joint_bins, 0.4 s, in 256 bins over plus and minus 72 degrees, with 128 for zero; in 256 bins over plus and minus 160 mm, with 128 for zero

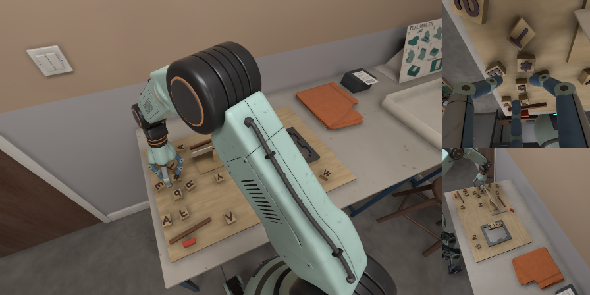R joints -20 40 88 6 59 146, 445 207 80, -27 4 -96, -61 -78 14, 53, tips 0 -35 147, 30 17 147, -30 17 147. Torso joints 287. Base. Camera 41 180 711, 56 -25 -79, -40 -92 0

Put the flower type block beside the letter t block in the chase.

130 129 128 127 127 125 95 128 128 128 128 128 128 128 128 128 128 128 128 128
